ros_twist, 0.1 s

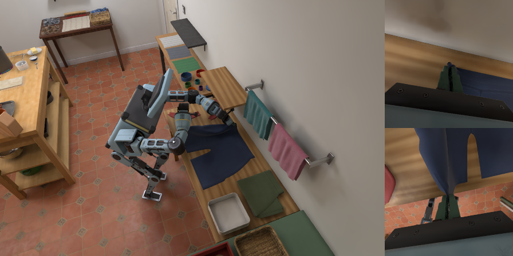R 396 26 958, 0 0 -100, 49 -87 0, 5. L 757 233 841, 53 31 -79, 50 -87 -1, 6. Base. Camera 738 -1231 2349, -15 66 -73, 98 18 -4

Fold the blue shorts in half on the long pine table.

right_twist: {linear: {x: 0.000, y: 0.000, z: 0.000}, angular: {x: 0.00, y: 0.00, z: 0.00}}
right_gripper: {position: 0.006}
left_twist: {linear: {x: 0.000, y: 0.000, z: 0.000}, angular: {x: 0.00, y: 0.00, z: 0.00}}
left_gripper: {position: 0.007}
cmd_vel: {linear: {x: 0.040, y: -0.068}, angular: {z: 0.00}}
